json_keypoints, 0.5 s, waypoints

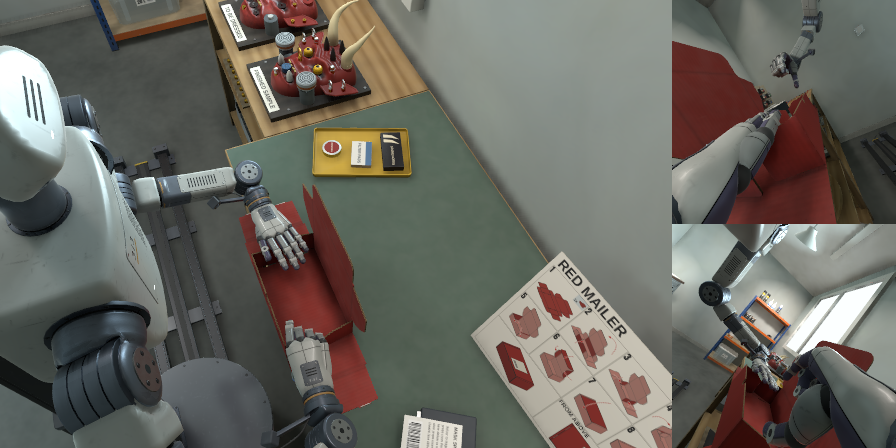R 322 -114 139, 8 70 -71, 5 70 71, 40, tips 15 9 124, 15 84 125, 6 44 74, -10 40 66, -22 39 59. L 357 145 8, -3 -60 -80, -20 79 -58, 28, tips 49 -106 74, 27 -144 96, 4 -153 102, -17 -145 98, -40 -124 84. Camera 254 -497 1181, 20 50 -84, 93 -37 0
{"right": {"points": [312.6, -198.1, 223.5, 320.5, -134.6, 117.7, 323.7, -92.6, 160.0], "thumb": [14.8, 9.2, 124.2], "index": [15.0, 84.3, 125.2], "middle": [5.9, 43.7, 74.3], "ring": [-10.0, 40.1, 65.9], "little": [-21.7, 39.5, 59.3]}, "left": {"points": [360.2, 216.2, 104.4, 352.1, 163.4, -5.7, 361.7, 125.7, 22.0], "thumb": [49.0, -105.8, 74.3], "index": [26.8, -143.8, 96.4], "middle": [4.2, -153.3, 101.7], "ring": [-17.3, -144.7, 97.8], "little": [-39.6, -123.9, 84.1]}}

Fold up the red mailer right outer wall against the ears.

{"right": {"points": [262.7, -269.2, 170.8, 288.8, -181.7, 87.4, 296.0, -154.4, 139.5], "thumb": [14.7, 9.3, 124.2], "index": [14.5, 83.5, 125.8], "middle": [5.7, 43.7, 73.7], "ring": [-10.0, 40.1, 65.6], "little": [-21.0, 39.6, 58.7]}, "left": {"points": [361.3, 214.9, 97.8, 350.5, 163.1, -12.7, 360.9, 124.1, 15.5], "thumb": [52.0, -103.8, 75.3], "index": [26.9, -143.8, 96.4], "middle": [4.2, -153.3, 101.8], "ring": [-17.4, -144.8, 97.7], "little": [-40.8, -122.6, 85.5]}}
